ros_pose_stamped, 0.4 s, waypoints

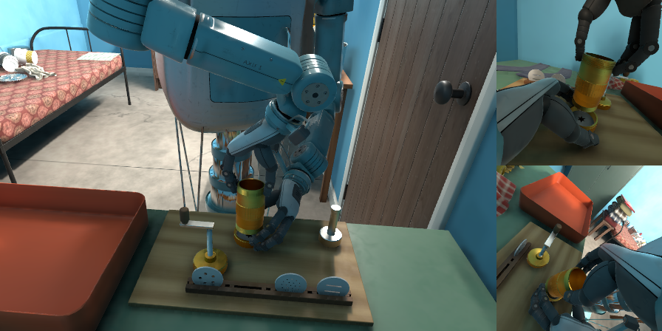R 398 -95 137, 7 8 -99, -65 -75 -10, 46, tips 16 16 124, 21 78 126, 4 77 125. L 395 -90 30, 0 -85 -53, -98 9 -16, 74, tips 15 -2 125, 21 -91 125, 4 -92 125. Base. Camera 881 -296 490, -80 32 -51, 35 93 3
right_pose: {position: {x: 0.3984, y: -0.0953, z: 0.1375}, orientation: {x: -0.936, y: 0.348, z: -0.017, w: 0.048}}
right_gripper: {position: 0.0463}
right_thumb: {thumb_x: 0.0157, thumb_y: 0.0163, thumb_z: 0.1244}
right_index: {index_x: 0.0210, index_y: 0.0777, index_z: 0.1258}
right_middle: {middle_x: 0.0039, middle_y: 0.0774, middle_z: 0.1248}
left_pose: {position: {x: 0.3947, y: -0.0900, z: 0.0298}, orientation: {x: 0.561, y: -0.672, z: 0.372, w: 0.307}}
left_gripper: {position: 0.0742}
left_thumb: {thumb_x: 0.0153, thumb_y: -0.0022, thumb_z: 0.1248}
left_index: {index_x: 0.0213, index_y: -0.0912, index_z: 0.1250}
left_middle: {middle_x: 0.0042, middle_y: -0.0917, middle_z: 0.1253}
base: {forward: 0.0000, left: 0.0000, turn_left: 0.000}

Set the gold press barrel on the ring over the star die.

right_pose: {position: {x: 0.3984, y: -0.0945, z: 0.1382}, orientation: {x: -0.936, y: 0.349, z: -0.018, w: 0.048}}
right_gripper: {position: 0.0321}
right_thumb: {thumb_x: 0.0157, thumb_y: 0.0433, thumb_z: 0.1184}
right_index: {index_x: 0.0200, index_y: 0.0605, index_z: 0.1217}
right_middle: {middle_x: 0.0040, middle_y: 0.0672, middle_z: 0.1231}
left_pose: {position: {x: 0.3946, y: -0.0899, z: 0.0300}, orientation: {x: 0.561, y: -0.674, z: 0.370, w: 0.307}}
left_gripper: {position: 0.0504}
left_thumb: {thumb_x: 0.0173, thumb_y: -0.0202, thumb_z: 0.1248}
left_index: {index_x: 0.0211, index_y: -0.0912, index_z: 0.1256}
left_middle: {middle_x: 0.0042, middle_y: -0.0769, middle_z: 0.1253}
base: {forward: 0.0003, left: 0.0001, turn_left: 0.001}
